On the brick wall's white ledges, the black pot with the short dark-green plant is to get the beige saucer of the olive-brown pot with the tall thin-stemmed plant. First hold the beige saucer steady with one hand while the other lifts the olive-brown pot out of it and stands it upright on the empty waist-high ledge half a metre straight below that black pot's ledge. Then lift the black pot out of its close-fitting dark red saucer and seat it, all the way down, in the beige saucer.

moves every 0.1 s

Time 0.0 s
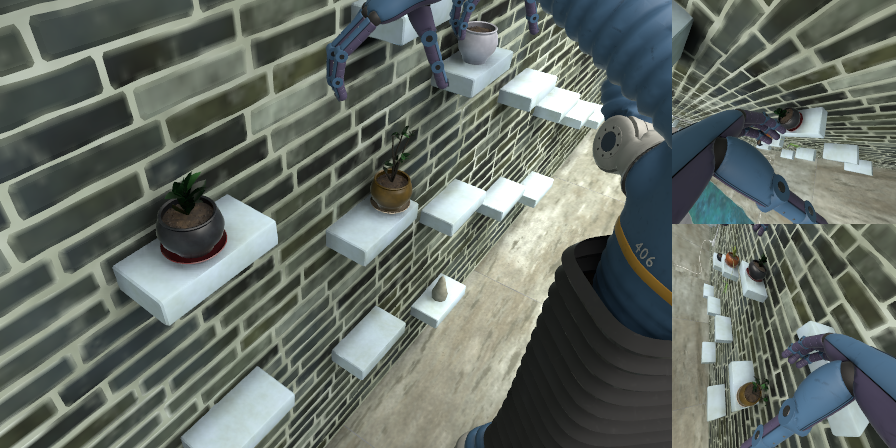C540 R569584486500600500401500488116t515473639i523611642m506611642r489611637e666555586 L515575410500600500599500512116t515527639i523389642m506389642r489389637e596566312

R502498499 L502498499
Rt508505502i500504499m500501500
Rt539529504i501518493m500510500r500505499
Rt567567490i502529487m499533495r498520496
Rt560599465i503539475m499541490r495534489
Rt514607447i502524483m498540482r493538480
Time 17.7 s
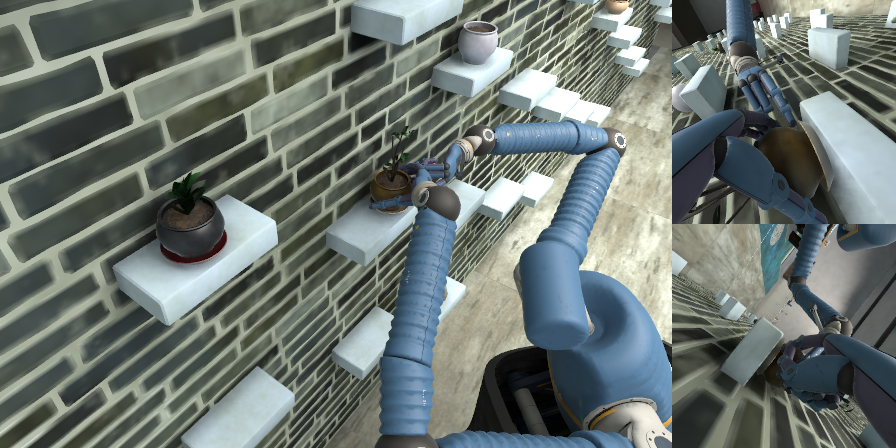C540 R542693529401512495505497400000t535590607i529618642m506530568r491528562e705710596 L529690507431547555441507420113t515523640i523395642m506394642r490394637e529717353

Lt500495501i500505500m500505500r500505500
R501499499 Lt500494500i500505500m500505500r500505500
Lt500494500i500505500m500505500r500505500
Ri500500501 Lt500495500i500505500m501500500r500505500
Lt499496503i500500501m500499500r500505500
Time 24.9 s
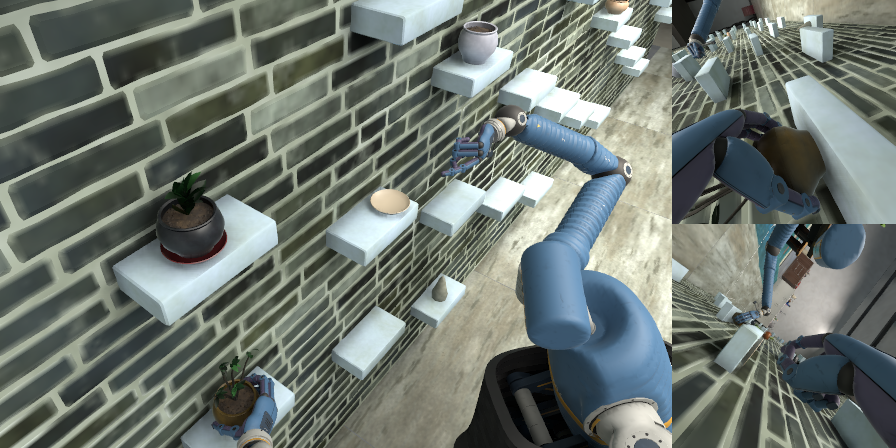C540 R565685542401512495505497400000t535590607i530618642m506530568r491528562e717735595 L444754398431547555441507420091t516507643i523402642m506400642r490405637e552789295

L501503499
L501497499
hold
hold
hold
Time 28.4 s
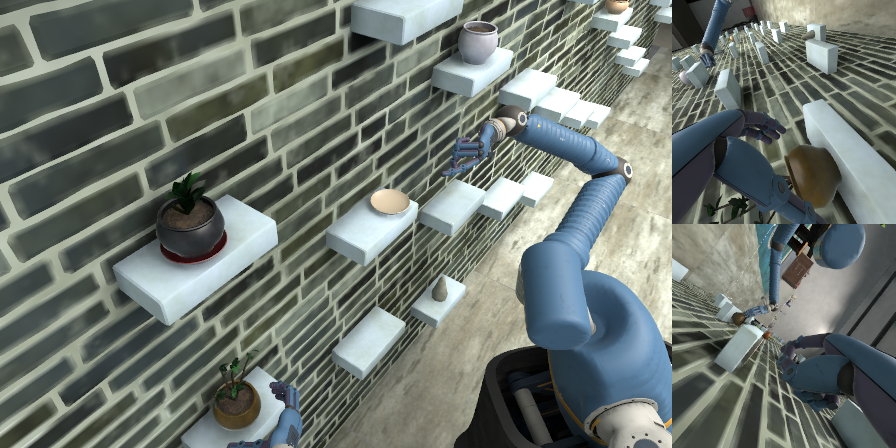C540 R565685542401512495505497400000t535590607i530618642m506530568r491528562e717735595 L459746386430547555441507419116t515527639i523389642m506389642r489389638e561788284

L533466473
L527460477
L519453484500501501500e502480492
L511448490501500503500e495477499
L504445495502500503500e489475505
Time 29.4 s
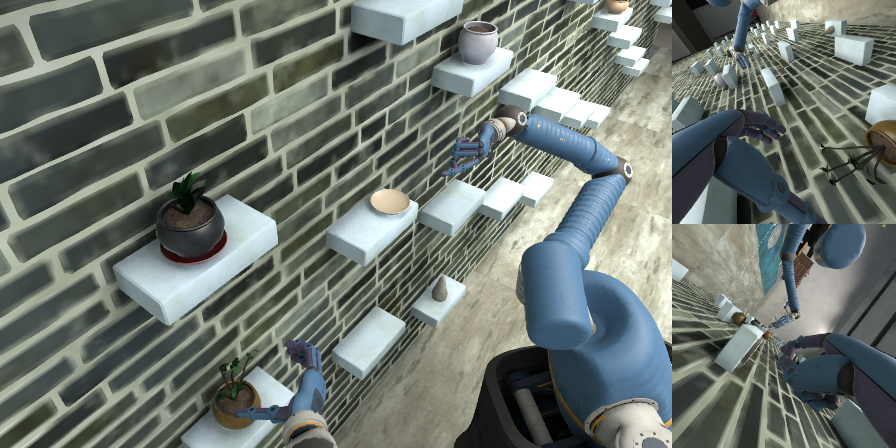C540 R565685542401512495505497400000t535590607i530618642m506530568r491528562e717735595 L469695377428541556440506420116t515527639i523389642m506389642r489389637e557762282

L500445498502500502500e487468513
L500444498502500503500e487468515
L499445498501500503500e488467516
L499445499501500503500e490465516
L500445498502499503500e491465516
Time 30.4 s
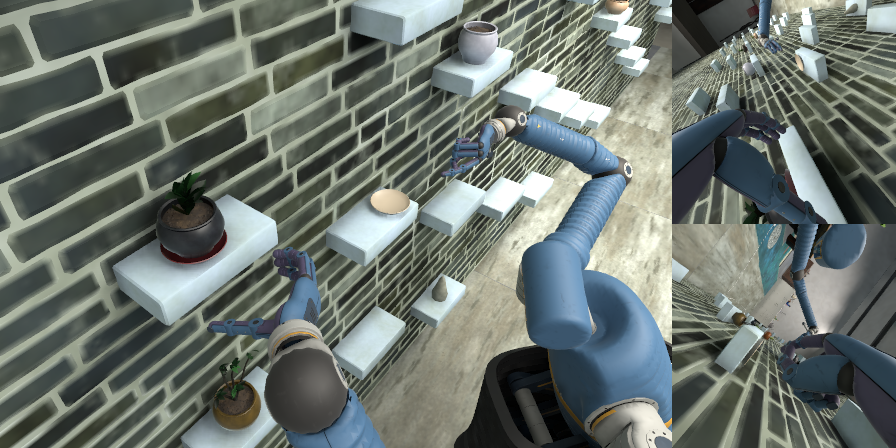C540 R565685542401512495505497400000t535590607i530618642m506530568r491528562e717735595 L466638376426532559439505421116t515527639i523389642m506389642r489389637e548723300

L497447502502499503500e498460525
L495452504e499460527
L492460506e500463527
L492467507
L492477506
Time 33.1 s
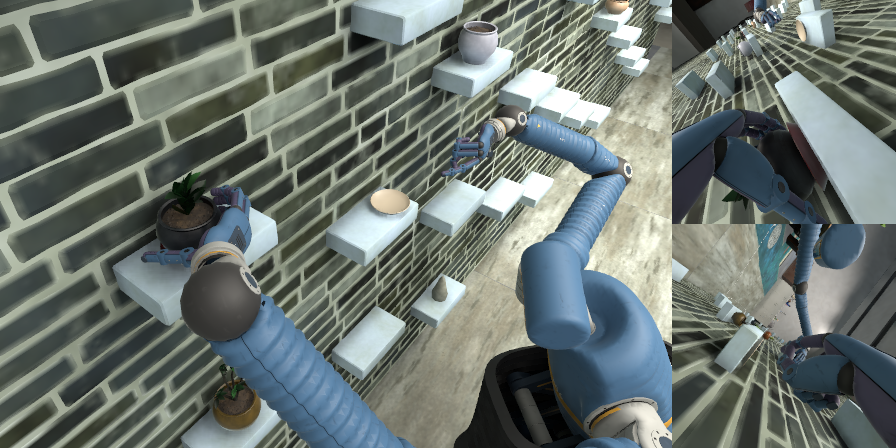C540 R565685542401512495505497400000t535590607i530618642m506530568r491528562e717735595 L442627395425529559440505420116t515527639i523389642m506389642r489389637e541701329

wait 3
Lt500498501i500502500m500502500r500502500
Lt500496502i500505500m500505500r500505500
Li500505500r500505500
Lt500496502i500505500m500505500r500505500
Lt500495501i500505500m500505500r500505500
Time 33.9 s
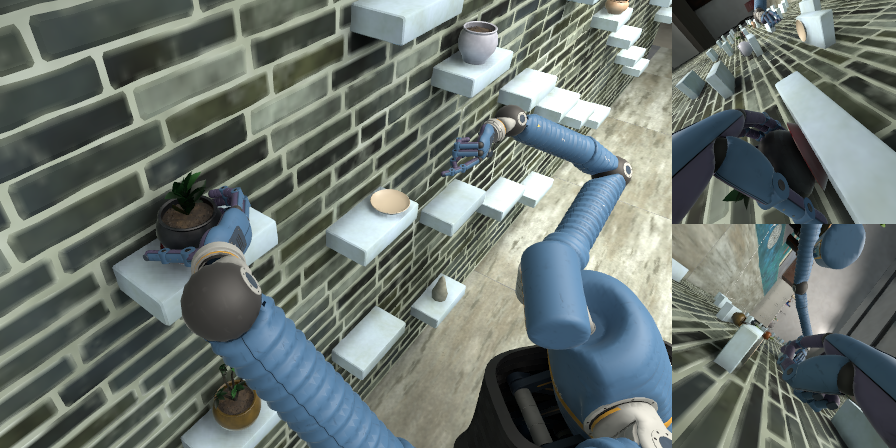C540 R565685542401512495505497400000t535590607i530618642m506530568r491528562e717735595 L442627395425529559440505420114t515523640i523394642m506394642r489394637e541701329

Lt500494501i500505500m500505500r500505500
Lt500494501i500505500m500505500r500505500
Lt500494501i500505500m500505500r500505500
Li500501500m499500500r500504500
Lt500480505i500508501m500504500
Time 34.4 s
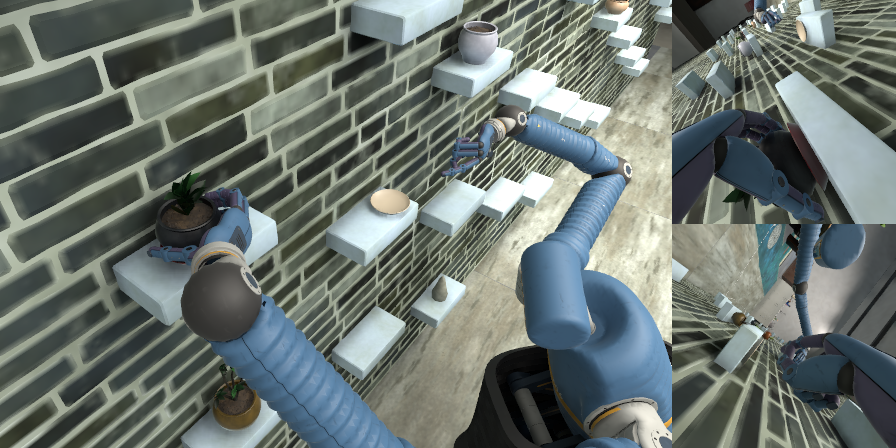C540 R565685542401512495505497400000t535590607i530618642m506530568r491528562e717735595 L442627395425529559440505420099t515515643i523402642m506400642r490402637e541701329

Lt500467506i499515501m500507500
Lt501456503i499522499m500511499
Lt501459503i498525499m500514499r500506500
Lt502463502i498528499m500517499
hold
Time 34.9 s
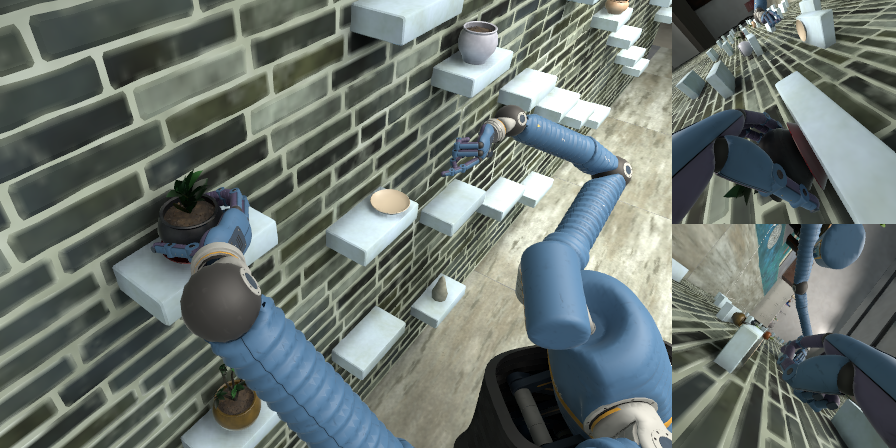C540 R565685542401512495505497400000t535590607i530618642m506530568r491528562e717735595 L442627395425529559440505420092t514505645i523399642m505396642r489401637e541702329

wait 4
L502498499
hold
hold
L502495499
L502492499
L502486500
L502482499t501466502i497528499m501517499r501508500
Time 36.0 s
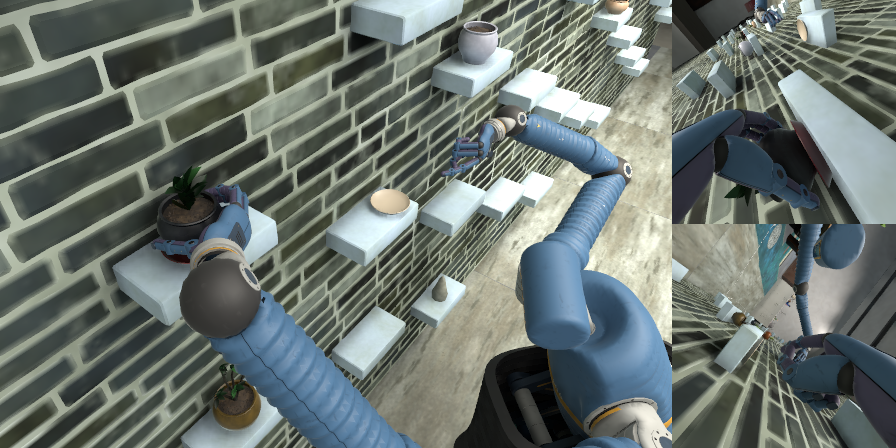C540 R565685542401512495505497400000t535590607i530618642m506530568r491528562e717735595 L442625395425529559440505420091t515504646i524399642m505397642r489402637e542699331

L503479499
L503481498
L502488499
hold
hold
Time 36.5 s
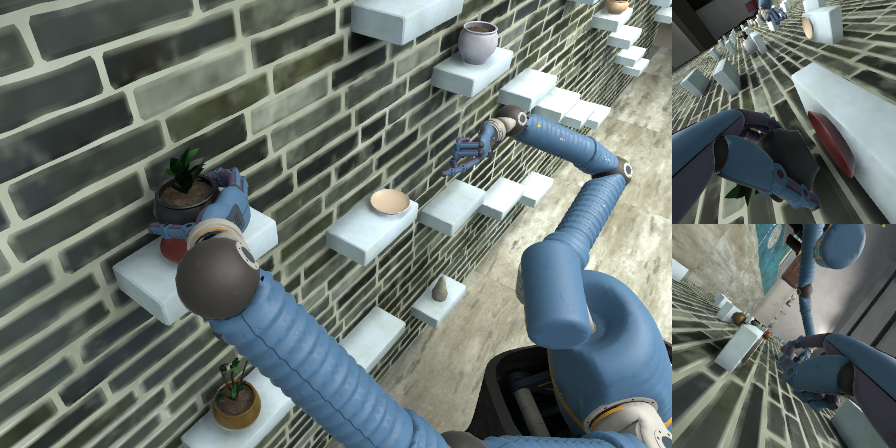C540 R565685542401512495505497400000t535590607i530618642m506530568r491528562e717735595 L442618395425530559440505420091t516504646i524399642m506397642r490402637e544691336

hold
hold
hold
L512497505
L522496512
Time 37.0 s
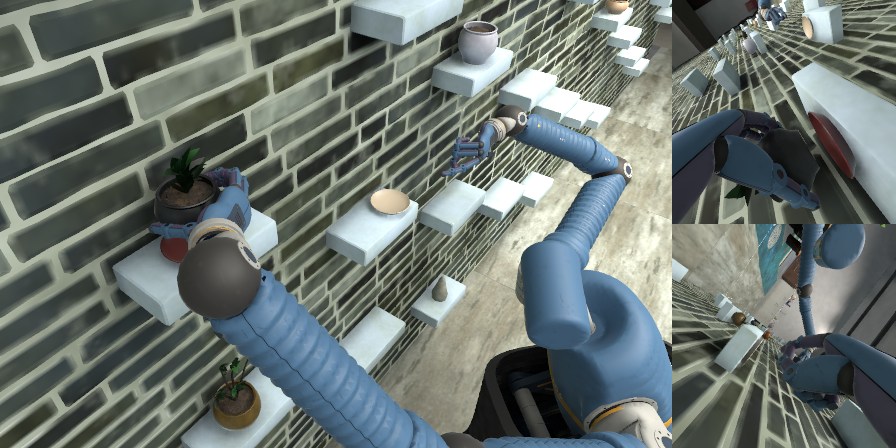C540 R565685542401512495505497400000t535590607i530618642m506530568r491528562e717735595 L442618395425529559440505420091t516504646i524400642m506397642r490402637e544693335

L533496519e496515483
L539495524t500466502
L545495527
L547496530
L548498531e499510489
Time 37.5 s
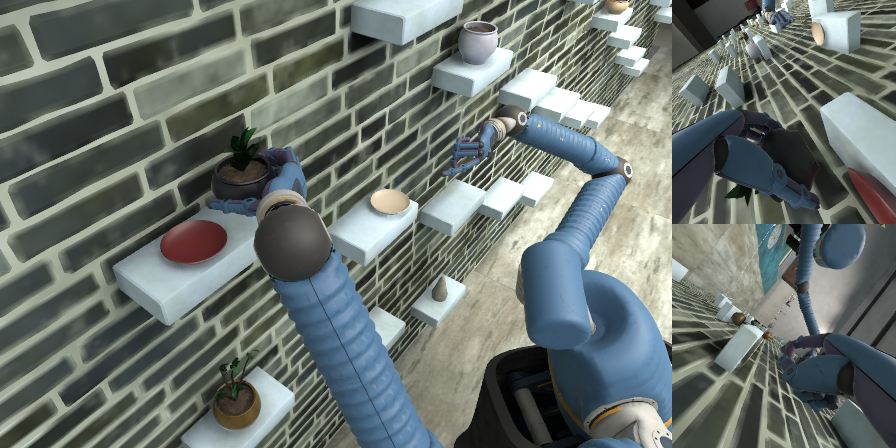C540 R565685542401512495505497400000t535590607i530618642m506530568r491528562e717735595 L463617410424529558440504420091t516504646i524400642m506397642r490402637e543700326

L547501532e500508490
L545505533e498509494
L542511534e496512496
L539516535e496512496
L538520535t499467502e496513496
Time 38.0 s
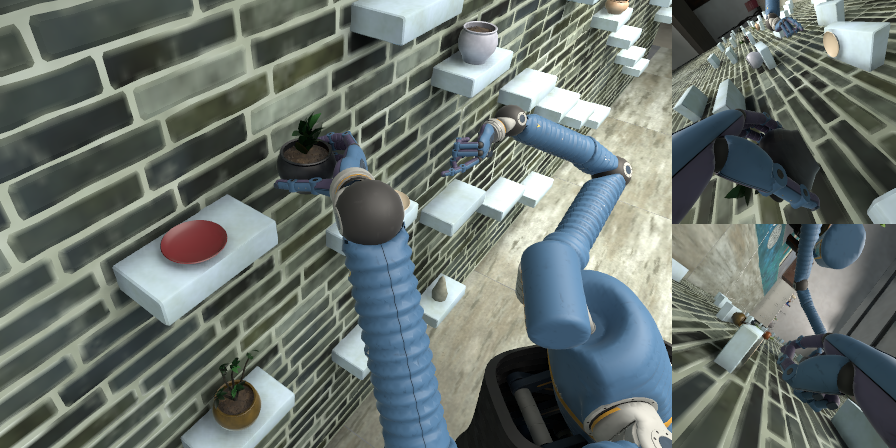C540 R565685542401512495505497400000t535590607i530618642m506530568r491528562e717735595 L485622428424529558440504420091t516504646i524399642m506397642r490402637e543704322

L533526535e494514499
L530529535e493515501
L529530535e494513501
L529531535e494513502
L527532535e494512503
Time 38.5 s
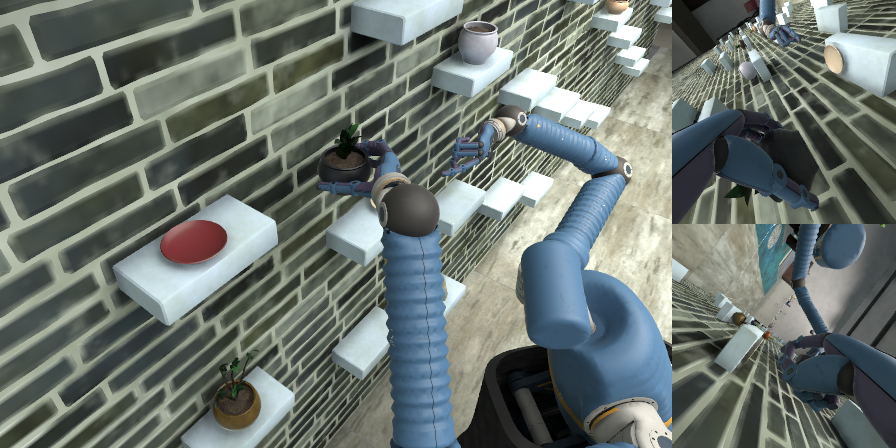C540 R565685542401512495505497400000t535590607i530618642m506530568r491528562e717735595 L500638448424529558440504420091t515504645i524400642m506397642r490402637e541710320

L527532535e494510505
L529530535e494507508
L528532535e494508507
L527531535e494506509
L527532535t501468503i497529499e494504512
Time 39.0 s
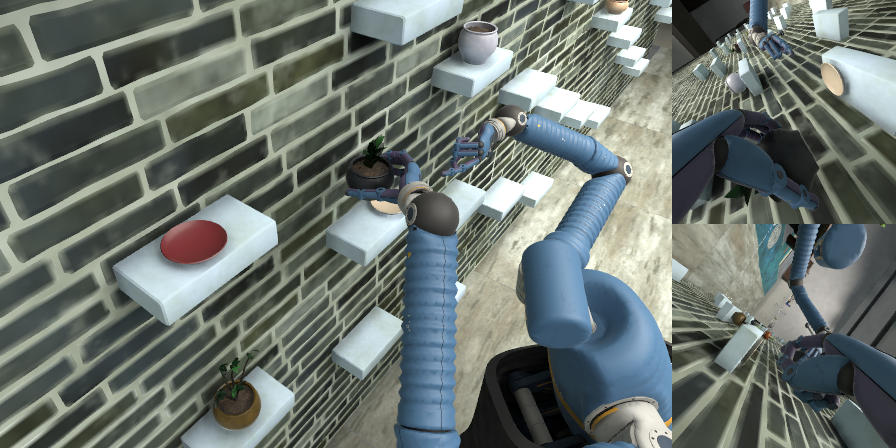C540 R565685542401512495505497400000t535590607i530618642m506530568r491528562e717735595 L514655467424529558440505420091t515504645i524400642m506397642r490402637e538713323

L525532537e493503516
L523531538
L522530539
L520530540
L516529539
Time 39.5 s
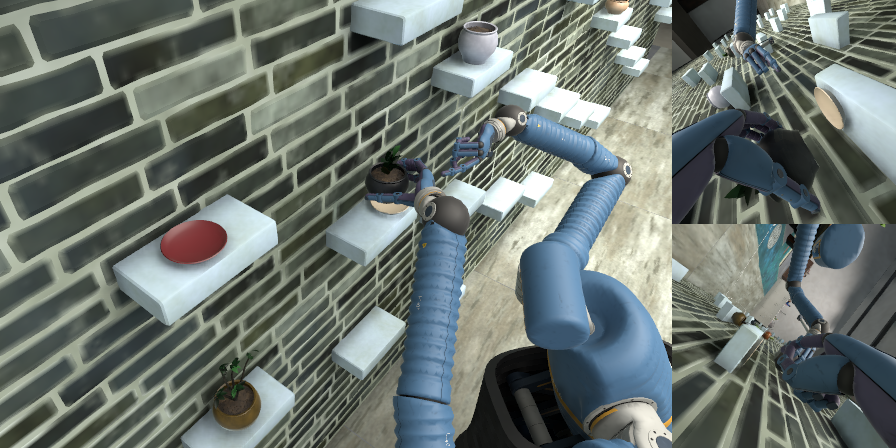C540 R565685542401512495505497400000t535590607i530618642m506530568r491528562e717735595 L524671486424529558440505420093t515506645i523399642m506397642r490402637e535713334

L513526536
L510521531e492505525
L508517526e494503522
L506512519
L504508513
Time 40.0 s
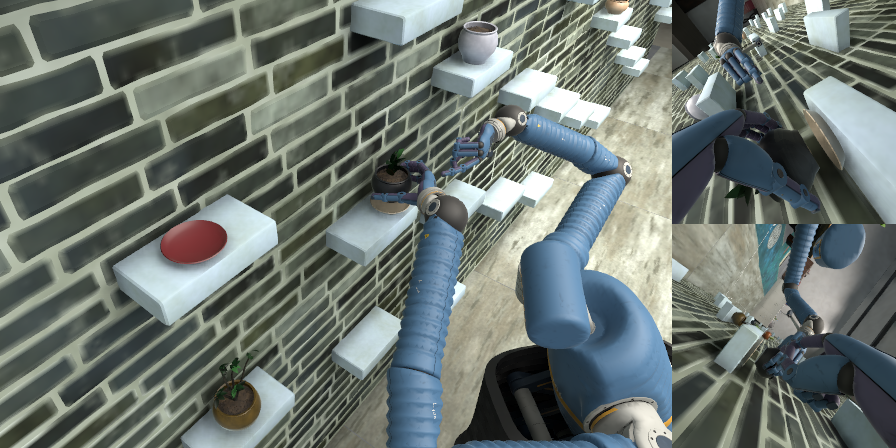C540 R565685542401512495505497400000t535590607i530618642m506530568r491528562e717735595 L529685504424529559440505420093t515506645i524399642m506397642r490402637e531714346

L502503506
Lt501467503r500508501
hold
hold
L501499499m501517500r501506500
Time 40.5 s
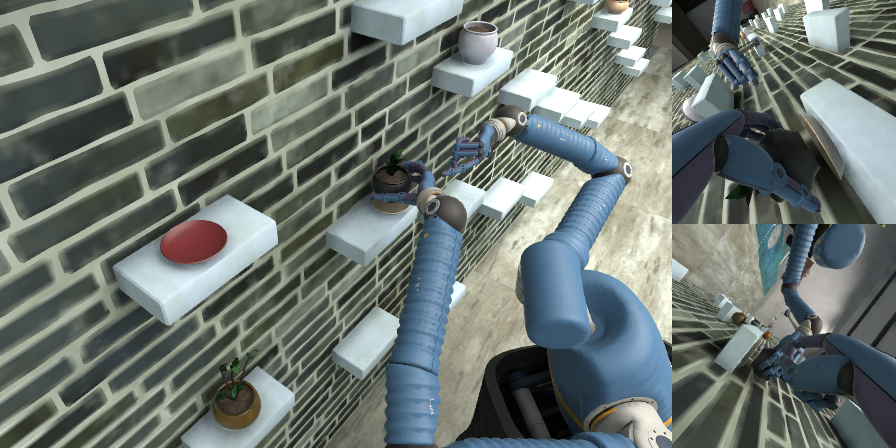C540 R565685542401512495505497400000t535590607i530618642m506530568r491528562e717735595 L529686506425529559440505420094t516507645i523399642m506397642r489402638e531715347

L501501498
L502503498
L502503497
L502503498
L501503498
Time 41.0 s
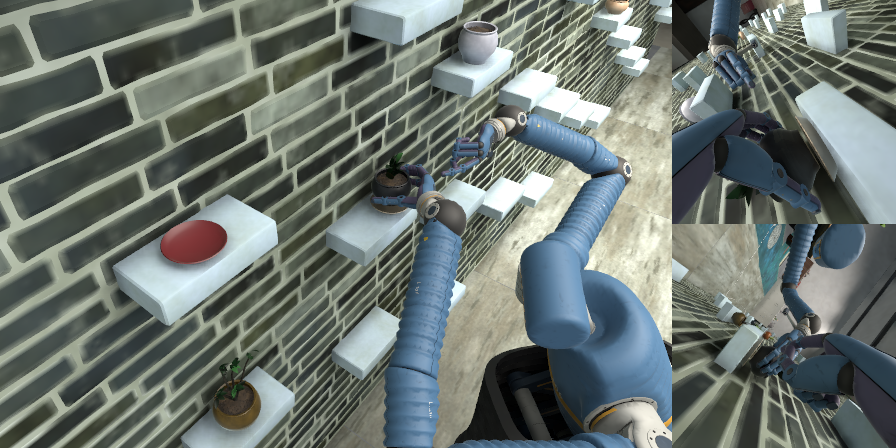C540 R565685542401512495505497400000t535590607i530618642m506530568r491528562e717735595 L529689506425529559440505420094t516507645i524399643m506397643r490402638e530717346

L501504499
L501504499
L501504499
L501503499
L501503499
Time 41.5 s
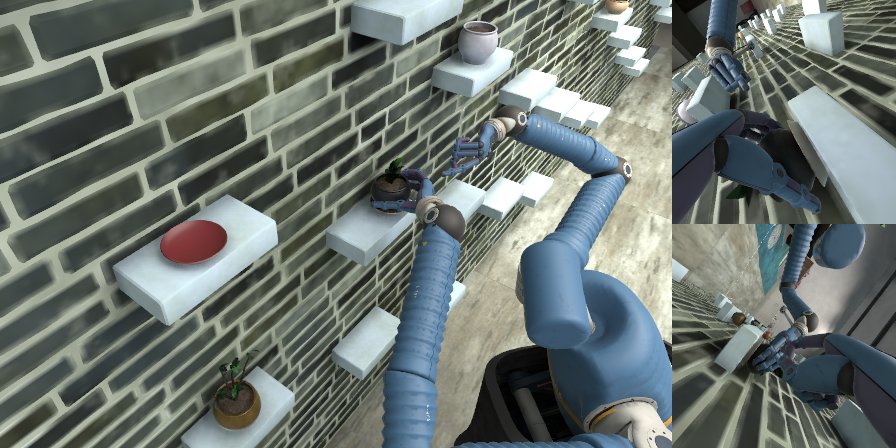C540 R565685542401512495505497400000t535590607i530618642m506530568r491528562e717735595 L529692506425529559440505420094t516507645i524399643m506397643r490402638e530719346

L502503499
L501498499
L501497499
hold
hold
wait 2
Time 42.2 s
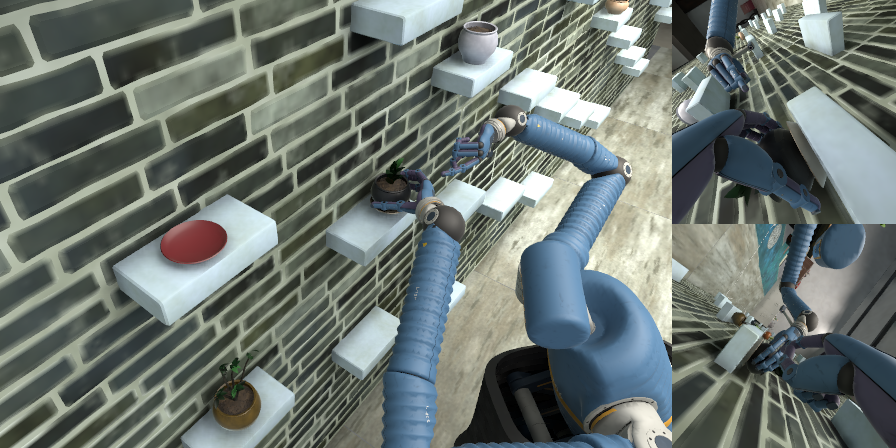C540 R565685542401512495505497400000t535590607i530618642m506530568r491528562e717735595 L529692506425529559440505420093t515506645i523400643m506397643r490402638e529719346

Lt501469503i497527499m501516499
Lt500485503i498513501m500508500r500503500
Lt500501500i500499500m500500501r500499500
Lt500501499m500499500
Lt500499498r500499500
Lt500500498i500499500m500499500r500499500
Lt500502498m500498500r500498500
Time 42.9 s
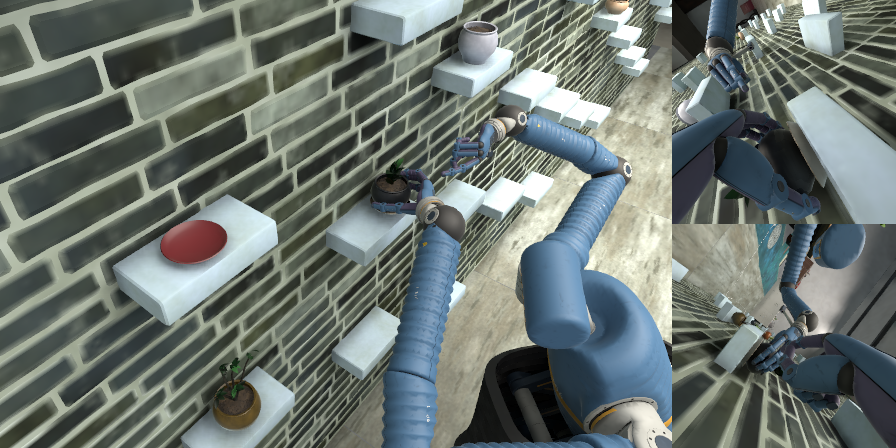C540 R565685542401512495505497400000t535590607i530618642m506530568r491528562e717735595 L529692506425529559440505420097t515508643i523397642m505395643r489400638e529719346

Lt500507499i500494500m500495500r500495500
Lt500512499i500492500r500492500
Lt500511498i500495499m500496499
Lt500507498i499500500m500499499r500498499
L506495495t500506498i500499500m500499499r500497499
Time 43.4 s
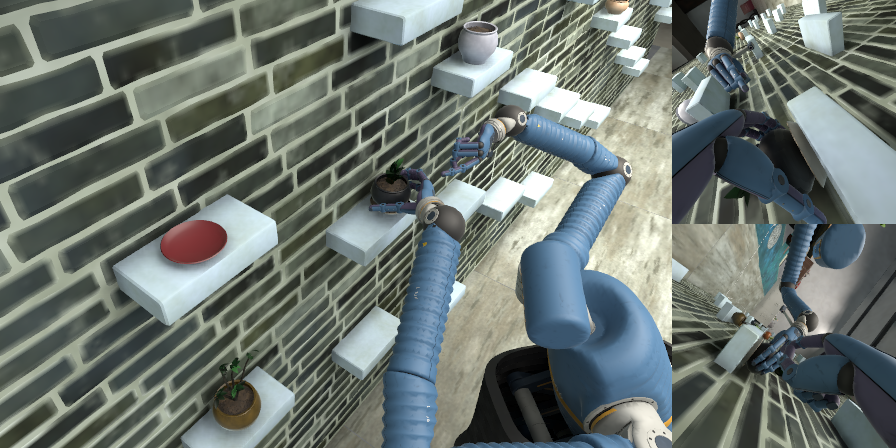C540 R565685542401512495505497400000t535590607i530618642m506530568r491528562e717735595 L529692506425529559440505420116t515522641i523391642m505390642r489393637e529719346

L514490489t500505498r500496500
L523483480i500499500
L528478474t500502499
L524471467499500498500
L515465462496500495500
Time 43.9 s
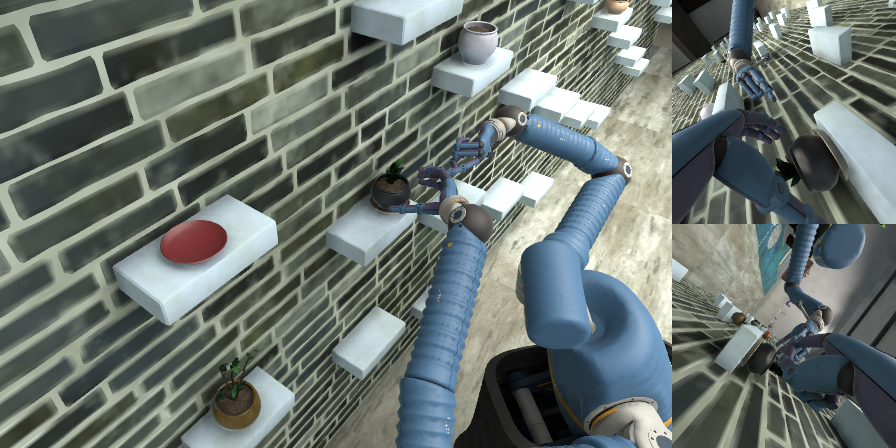C540 R565685542401512495505497400000t535590607i530618642m506530568r491528562e717735595 L540682493425531558440505420116t515527639i523389642m505389642r489388638e533713339

L506463460495500493500
L501463461495500492500
L499468465496500493500e510490482
L498471470496500494500
L499477477497500496500
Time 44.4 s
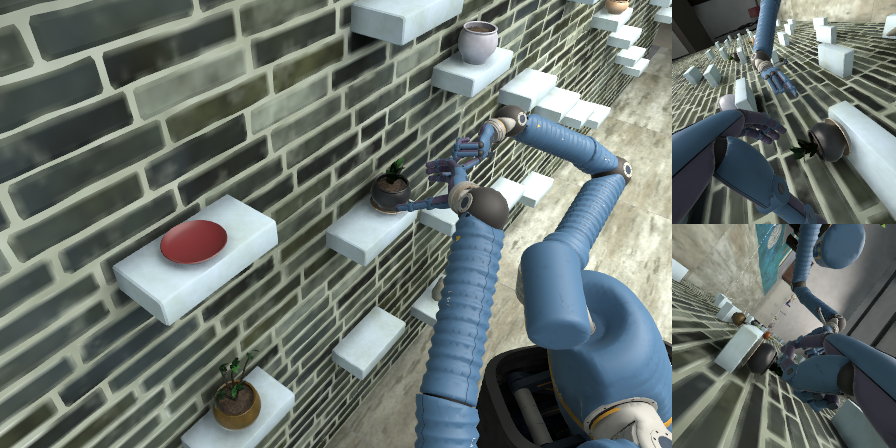C540 R565685542401512495505497400000t535590607i530618642m506530568r491528562e717735595 L540666475430545556440506420116t515527639i523389642m505389642r489388638e540705328

L500483483498499497500
L500490489498499498500
hold
L502497498500500500500
hold
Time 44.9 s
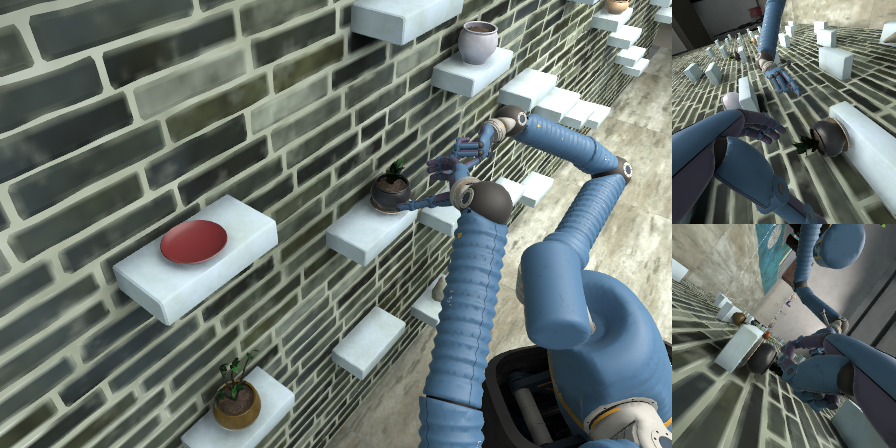C540 R565685542401512495505497400000t535590607i530618642m506530568r491528562e717735595 L540663471431547554441506420116t515527639i523389642m505389642r489388638e541704326

L501498499
hold
hold
L501499499
hold
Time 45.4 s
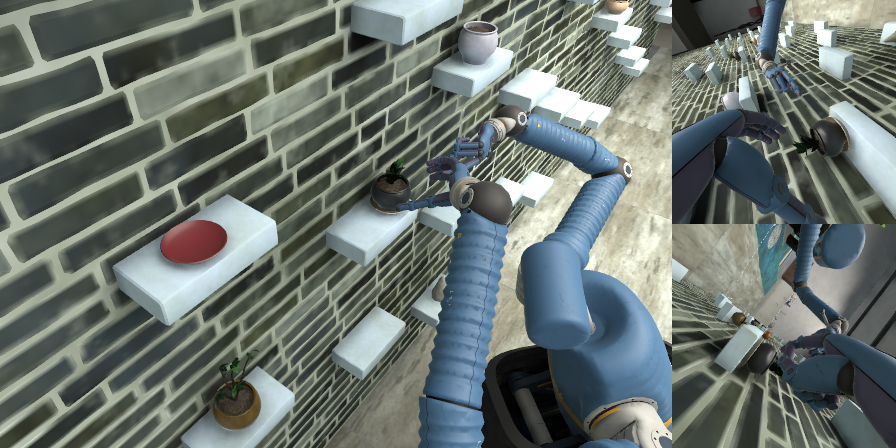C540 R565685542401512495505497400000t535590607i530618642m506530568r491528562e717735595 L540663472431547554441506420116t515527639i523389642m505389642r489388638e541704326

hold
hold
hold
hold
hold
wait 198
done
